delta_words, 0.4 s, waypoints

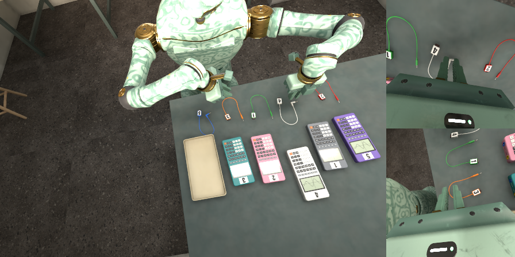R 47 608 385, 57 81 17, 13 11 -99, 12. L 302 657 377, 0 100 1, 99 -1 16, 12. Camera 1481, -13 92 37, 99 14 0

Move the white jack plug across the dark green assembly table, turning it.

R right 0 L right 7 down 14 near 26 ccw 1
